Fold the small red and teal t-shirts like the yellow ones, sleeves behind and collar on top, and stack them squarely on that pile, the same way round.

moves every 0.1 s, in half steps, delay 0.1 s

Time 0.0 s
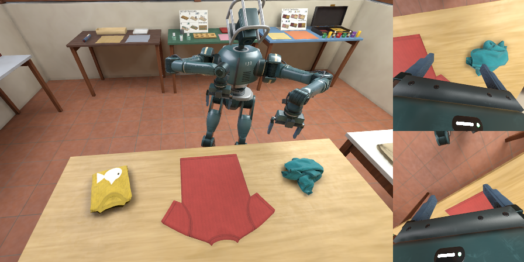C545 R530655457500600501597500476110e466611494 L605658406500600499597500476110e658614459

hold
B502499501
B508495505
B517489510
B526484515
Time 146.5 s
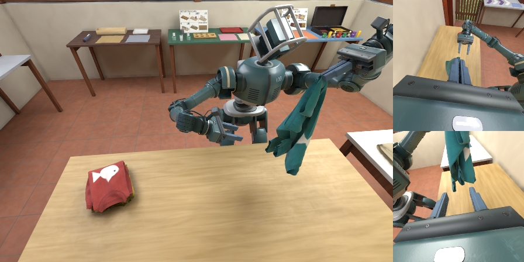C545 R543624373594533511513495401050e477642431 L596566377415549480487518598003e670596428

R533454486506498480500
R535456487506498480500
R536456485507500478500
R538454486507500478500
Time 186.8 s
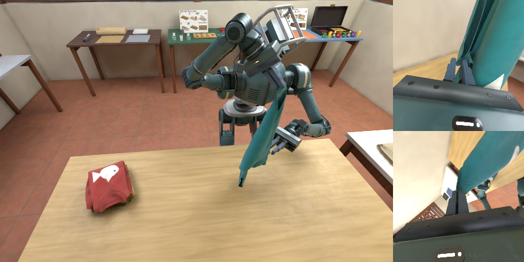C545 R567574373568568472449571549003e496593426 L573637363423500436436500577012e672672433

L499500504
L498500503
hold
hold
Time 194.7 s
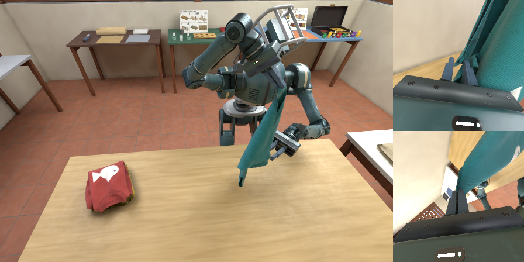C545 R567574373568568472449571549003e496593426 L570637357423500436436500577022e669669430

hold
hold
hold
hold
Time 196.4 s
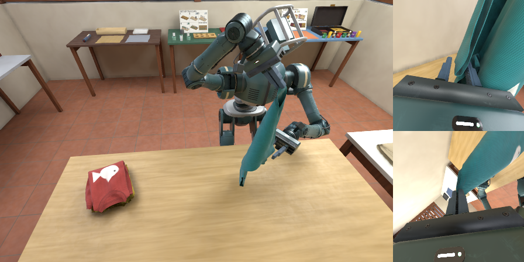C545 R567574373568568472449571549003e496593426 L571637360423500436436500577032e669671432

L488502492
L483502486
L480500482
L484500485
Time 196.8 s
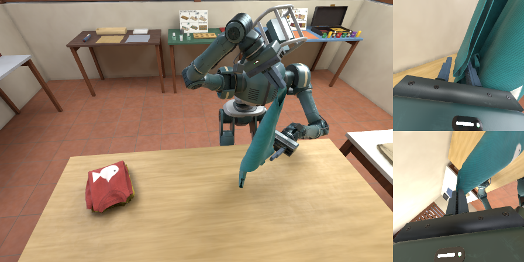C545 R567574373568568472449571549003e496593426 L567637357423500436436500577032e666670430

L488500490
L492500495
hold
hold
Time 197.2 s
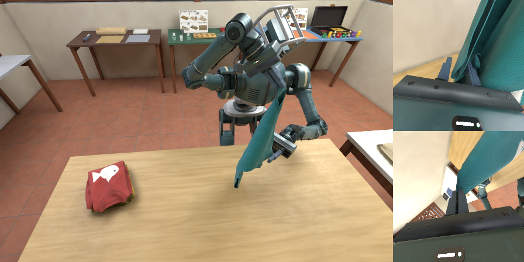C545 R567574373568568472449571549003e496593426 L565638355423500436436500577032e664669429

hold
hold
hold
hold
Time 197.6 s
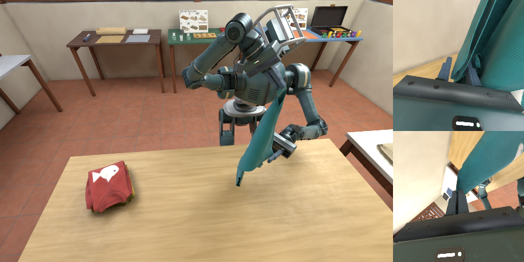C545 R567574373568568472449571549003e496593426 L565638355423500436436500577032e664669429

hold
hold
hold
hold
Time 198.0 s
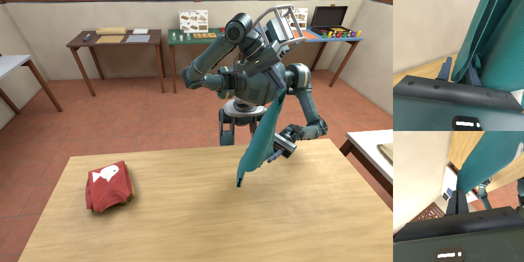C545 R567574373568568472449571549003e496593426 L565638355423500436436500577032e664669429

hold
hold
hold
hold
hold
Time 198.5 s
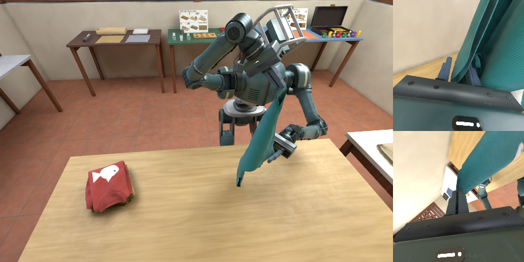C545 R567574373568568472449571549003e496593426 L565638355423500436436500577032e664669429

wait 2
L503500502500500500494
L504500505500500500490
L504500505500500500490
L504500505500500500490
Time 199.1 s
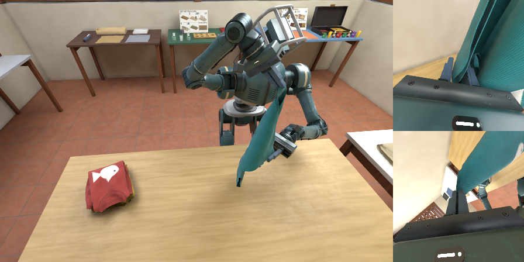C545 R567574373568568472449571549003e496593426 L566637356423500436436500577019e665670430

L505500503
L505500503500500500497
L502500504
L501500503500500500497
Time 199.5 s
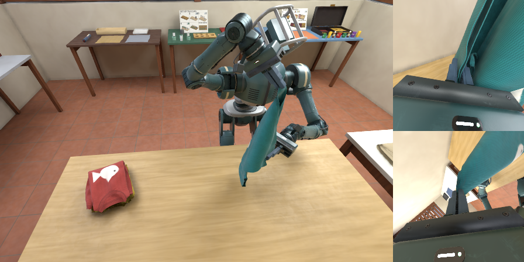C545 R567574373568568472449571549003e496593426 L567638357423500436436500577008e666670430

hold
L500500500500500500505
L500500500500500500495
hold
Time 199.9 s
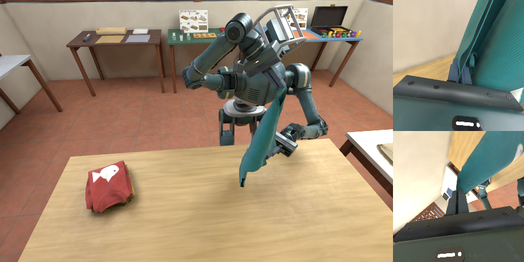C545 R567574373568568472449571549003e496593426 L567638357423500436436500577006e666670430

L502500501
hold
hold
hold
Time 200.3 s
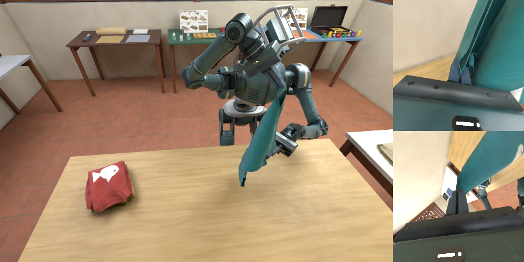C545 R567574373568568472449571549003e496593426 L567638357423500436436500577003e666670430

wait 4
R500502500496494502500 L511502505501502496500e518488498
R501504503489488505500 L522504510501502491500e534480499
R501504503487484506500 L529506510501502491500e539480502
R499502502487484506500 L529508510501502491500e539480502
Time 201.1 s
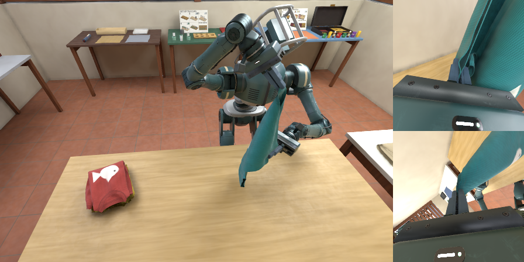C545 R567575373568568473444572540003e496594425 L571638359423504437437503578003e672667430

R499504502486484507500 L531506511500502488500e541478503
R502504501483482508500 L533504512502504487500
R501504503483482508500 L534502513502504487500
R499506502483482508500 L537504513502502487500
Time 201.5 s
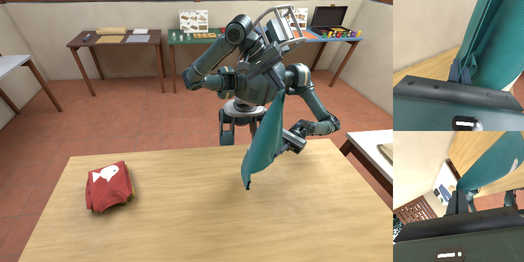C545 R567576373568568474437573525003e497594425 L577639361422510438439507579003e679663431

R499506502481480507500 L539502514502504487500
R499506502481478507500 L539500514502504487500
R499504502480478508500 L542498513502504487500
R499506502480478508500 L542496516502504487500
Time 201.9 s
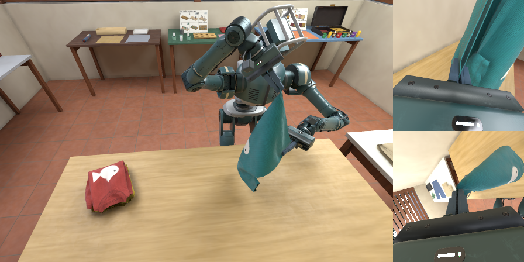C545 R566577374568569475429571502003e496596424 L587640364422520440442513580003e690656434

R501506503480478508500 L542494516501504484500
R499504502480478508500 L543494514501504484500
R499504502479478510500 L545492515501504484500e538460518
R501506503479476510500 L544490517501504484500e536462519
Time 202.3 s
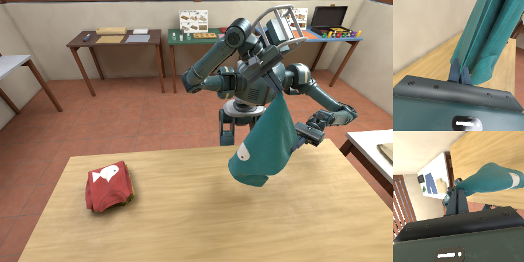C545 R566579374567570476426564479003e496597423 L597638368424530443446519582003e698648437

R499506504477476509500 L544486517501504484500
R499506502477476509500 L545484515503504485500
R499506502477476509500 L545482515503504485500
R501506503477476509500 L542480516502504482500
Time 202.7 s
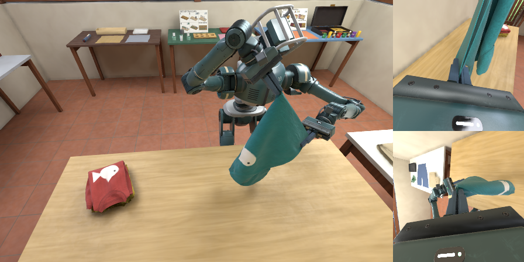C545 R567580375567571477428553455003e496598423 L607635371426539445451524584003e704642441

R498506503477476509500 L542476516502504482500
R498506503477474509500 L542474516501504484500
R499506502476474511500 L541474515501504484500
R499506502478476512500 L541472515502504482500
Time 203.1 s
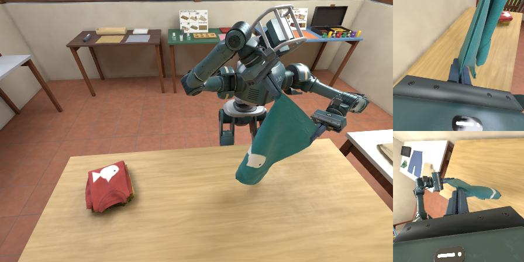C545 R566582375566572477436538434003e496599422 L616629375430549448456529585003e708636444

R499506502479476510500 L538470515502504482500
R499506502477476509500 L536468514501504484500
R499506502477476509500 L534466513501504484500
R498504503477476509500 L533466515501504484500
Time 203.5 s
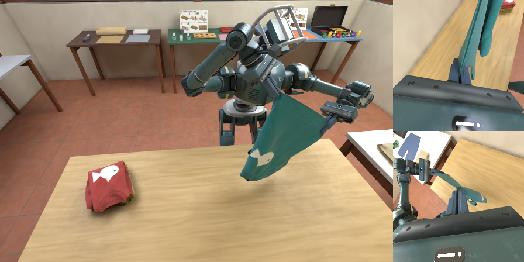C545 R566583376565573477447521418003e496600422 L624622378436558450463533587003e709629446

R498504503477476509500 L529464514501504484500
R499506502479476510500 L527462513501504484500
R499506502479476510500 L526462512501504484500
R501506503480478508500 L526462512501502484500
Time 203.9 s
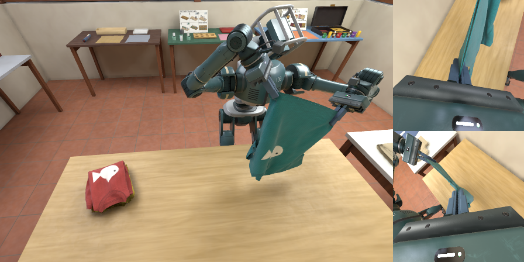C545 R566585376564574477463503407003e496601421 L630614381442566452470537588003e709623446

R498506503480478508500 L523460513503502485500
R498506503480478508500 L518460512503504485500
R499506502480478508500 L517462511500504486500
R499504502480480508500 L517462511500504486500
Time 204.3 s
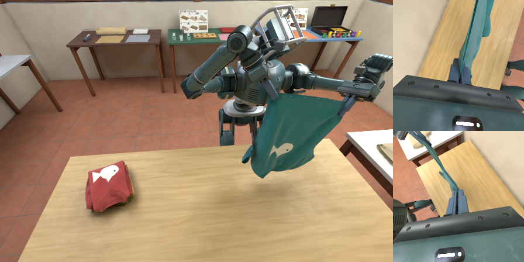C545 R566586377563574476480486403003e495603421 L635606384449573454476539589003e706615444

R499504502483480508500 L515462510502504487500
R499504502483482508500 L512464508500502488500
R499504502483482508500 L510464507500502488500
R499504502483482508500 L509464508500502488500
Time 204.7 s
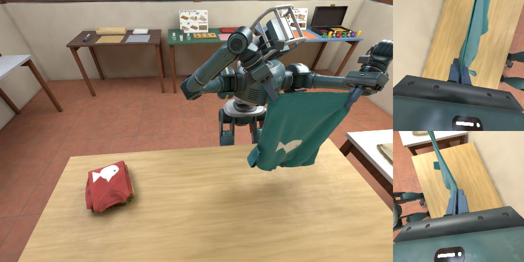C545 R566587377562575475495472404003e495604421 L637598385456578456481540590003e703608443

R499506502486484507500 L506466509500502488500
R499504502487484506500 L507468507500504488500
R499504502487484506500e496498502 L506470506501504491500
R497504501487488506500 L503474507501502491500
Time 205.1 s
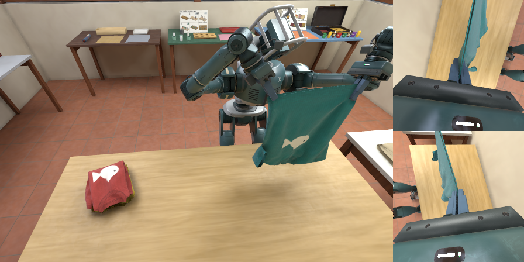C545 R566588377561575475509462408003e495604421 L639590387461582457487541590003e699602442

R497502501493492503500 L502484504
hold
R501500498500500500500
hold
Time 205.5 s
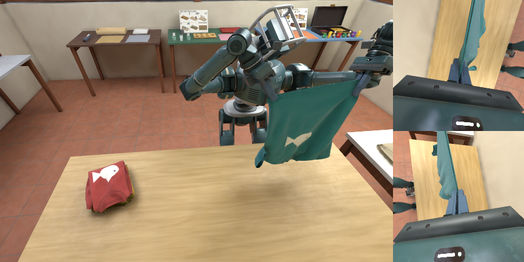C545 R566588378562575475512459409003e494605421 L639588388463583458488541590003e697599442

hold
hold
hold
hold
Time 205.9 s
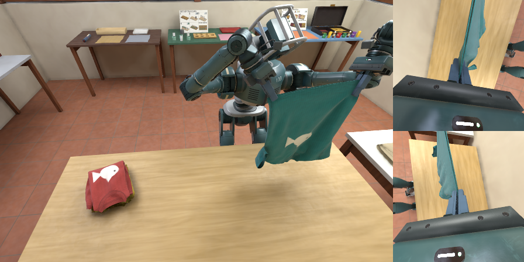C545 R566588377562575475512459410003e494605421 L639588388463583458488541590003e697599442

hold
hold
hold
hold
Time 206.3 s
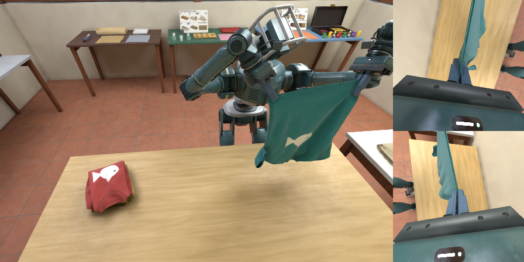C545 R566588377562575475512459410003e494605421 L639588388463583458488541590003e697599442

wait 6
B499499500
B497496500
B495492500
R496498502 B492487500
B489483501
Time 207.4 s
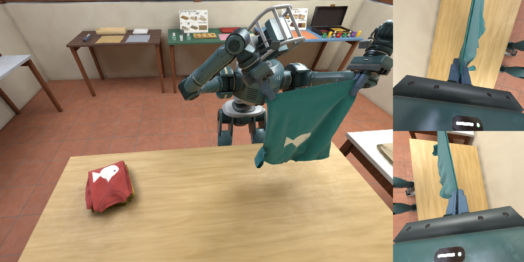C545 R563588379561575475512459410003e491605422 L636588389463583458488541590003e694600444

B486479501
B484476501
B482473500
B481470500
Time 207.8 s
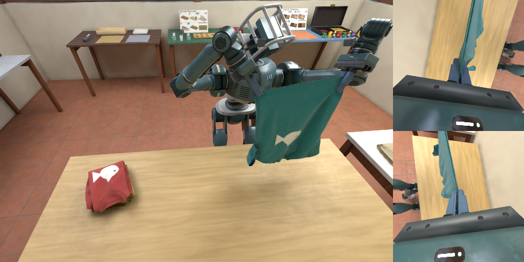C545 R552588385562575475513459410003e480605428 L625588395463583458488541590003e683600450

B479467501
B477465501
B476464501
B476463501
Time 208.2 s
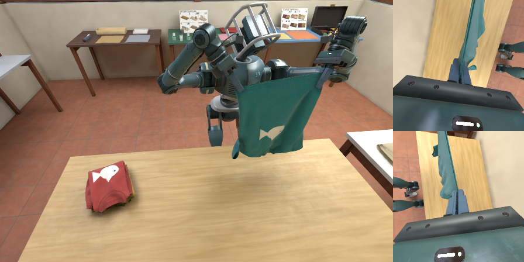C545 R536588393562575475513459410003e464605435 L608588403463583457487541590003e667600458

B476463501
B476463501
B476463501
B477464501
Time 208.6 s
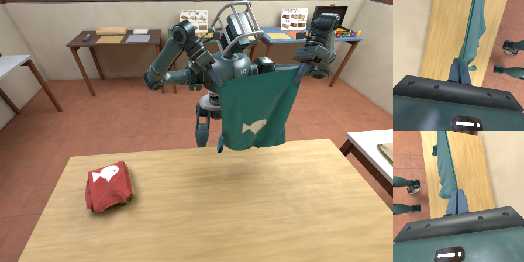C545 R518588401562575475513459410003e446605444 L591588412464583457487541590003e649600467

B478466501
B479468501
B481471500
B483474500
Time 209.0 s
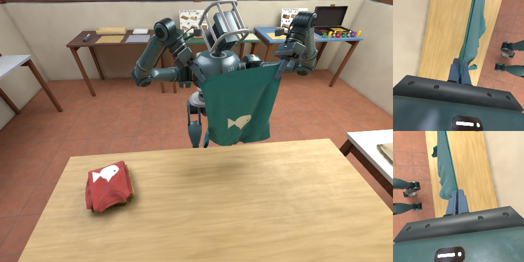C545 R503588408562575475513459410003e431605451 L576588419464583457487541590003e634600474

B485477501
B487480501
B489484500
B492489500
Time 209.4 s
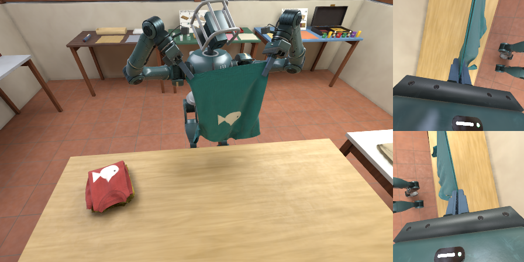C545 R495588413562575475513459410003e423605454 L567588423464583457487541590003e626600478

B495493500
hold
hold
hold
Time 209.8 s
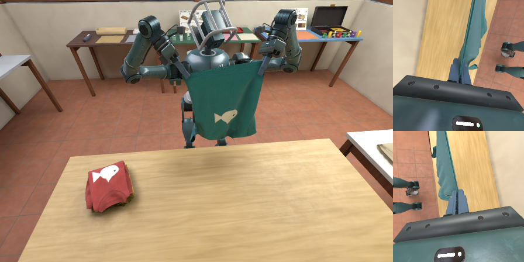C545 R492588414562575475513459410003e419605456 L564588425464583457487541590003e622600480

hold
hold
R500500500 L500500500
hold
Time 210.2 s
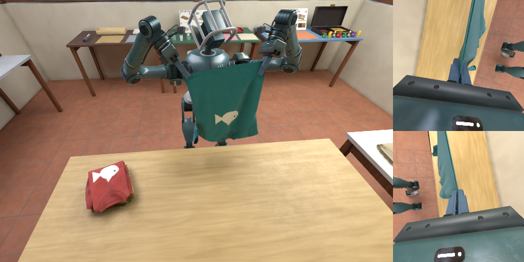C545 R492588414562575475513459410003e420605456 L565588425464583457487541590003e622600480

hold
R490502527 L491500525e511490517
R479502553 L481500547e518486526
R473504563 L477500557
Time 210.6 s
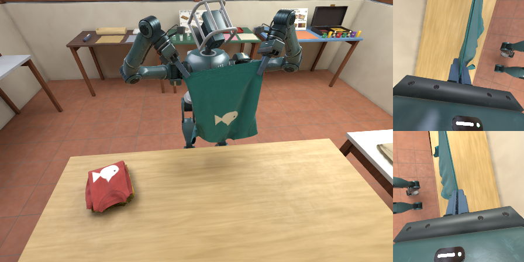C545 R491589417562575475513459410003e418605457 L563589428464583457487541590003e623599481

R473506559 L479504553
R478512552 L481506547
R479512551 L482506546
R479514546 L483508541
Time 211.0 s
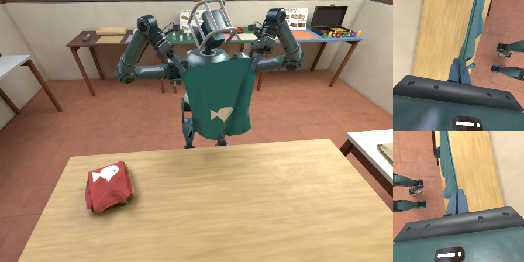C545 R485591431562574475513459410003e409608463 L558590440464583457487541590003e627598486

R481516540 L483510537
R481518533502502501500 L484512532502502501500
R483520530 L484514528
R484524525501500503500 L486520525502502501500
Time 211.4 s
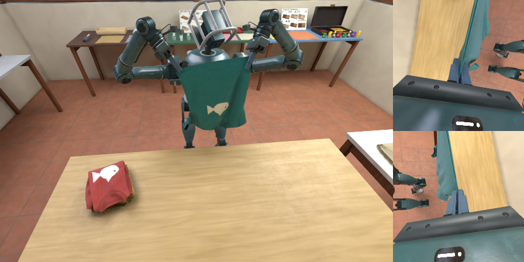C545 R482594439561575475512460409003e403611468 L555593447463583458487541590003e628598487

R484532521502500504500 L487530520504502501500
R485544516504502505500 L488542518
R485554516504502505500 L486552517504500501500
R486562515505502503500 L486560517506500502500
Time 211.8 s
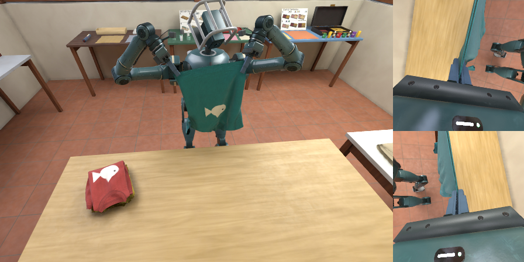C545 R479603443559577476512462408003e398616473 L552602451463584460487538591003e630602487

R487564513505500503500 L488564514
R489564510506500506500 L492564509504500501500e517526507
R491560506504502505500 L494562506506500502500e514524507
R492556502504502505500 L493558503506502502500
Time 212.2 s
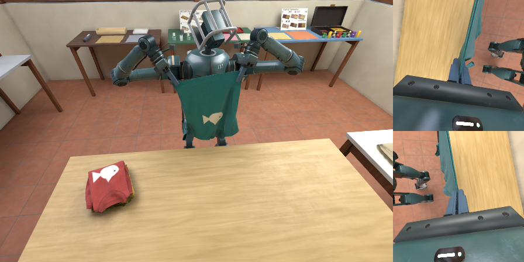C545 R476617445557579478512465407003e393622479 L550615453463585463486535593003e633607488

R491554499 L493554503504502501500
R494554498503500502500 L494552501e506532494
R494552498505500503500 L497550501504500501500
R494552498 L497550501
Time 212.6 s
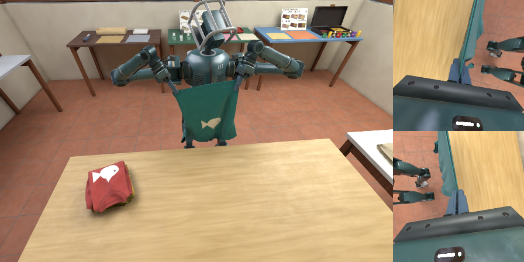C545 R475628445555581480513468406003e390626485 L548627453462586465487532594003e634614487

R494552498503500502500 L496550499504500501500
R494550501503500502500 L497550501
R496550499502500504500 L497550501503500502500
R498550499504502505500 L499550502504500501500
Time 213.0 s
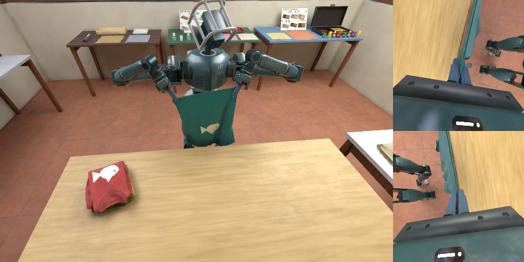C545 R474639445554582482513470405003e388628490 L547638453462587467486530595003e636619487

R498546499 L499546502504502501500
R497530501502500501500 L499528502
R497510501
hold
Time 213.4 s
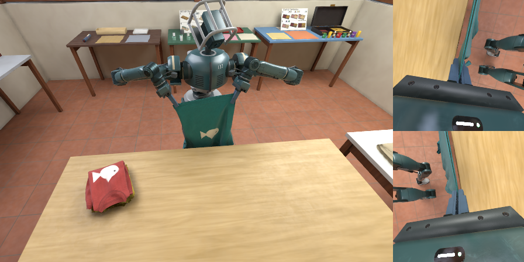C545 R474646445553583483513472405003e387629492 L547644453462587469487528595003e637623487

hold
hold
hold
hold
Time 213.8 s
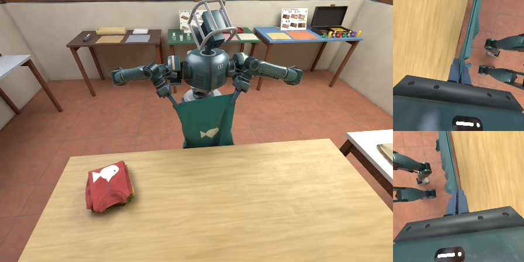C545 R474646445553583483513472405003e387629492 L547644453462587469487528595003e637623487

hold
hold
hold
hold
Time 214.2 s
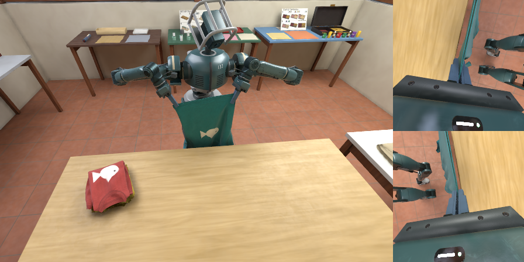C545 R474646445553583483513472405003e387629492 L547644453462587469487528595003e637623487

hold
hold
hold
hold
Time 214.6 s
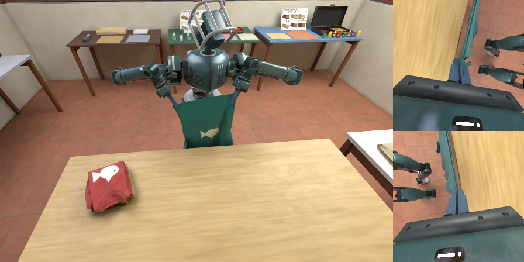C545 R474646445553583483513472405003e387629492 L547644453462587469487528595003e637623487

hold
hold
hold
hold
